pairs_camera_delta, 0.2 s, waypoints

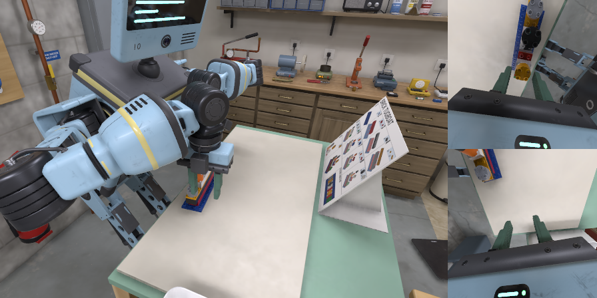R -42 94 584, -3 86 51, 96 16 -21, 44. L -59 0 805, -3 85 52, -96 -17 22, 44. Base. Camera 571, 3 -85 -52

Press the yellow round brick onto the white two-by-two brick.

R: position x=+0 y=+0 z=+0 | L: position x=+8 y=-23 z=+8 | base forward=+0 left=+0 turn_left=+0.0
